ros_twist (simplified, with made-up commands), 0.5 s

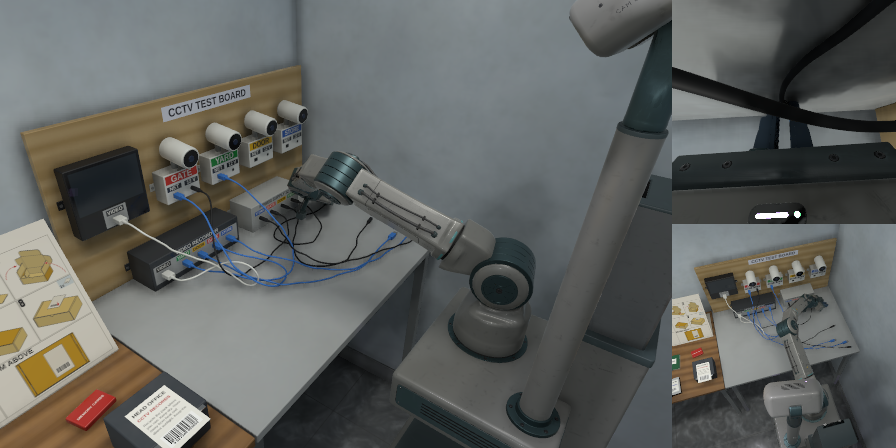R 716 -302 15, 15 -76 -64, 98 19 1, 10. Base. Camera -84 785 717, 49 -71 -51, -81 -59 3

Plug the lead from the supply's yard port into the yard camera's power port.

twist: {linear: {x: 0.004, y: 0.028, z: 0.073}, angular: {x: 0.06, y: 0.02, z: 0.13}}
gripper: {position: 0.000}
cmd_vel: {linear: {x: 0.000, y: 0.000}, angular: {z: -0.002}}
